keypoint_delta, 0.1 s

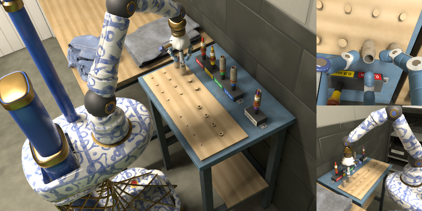R -42 1018 1174, 0 100 0, -6 0 100, 35, tips 0 -26 147, 23 13 146, -22 13 146. Base. Camera 1101, -11 74 67, 99 14 0

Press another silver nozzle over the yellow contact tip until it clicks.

R501503499500501496499501505t500500500i500500500m500500500 B500500500
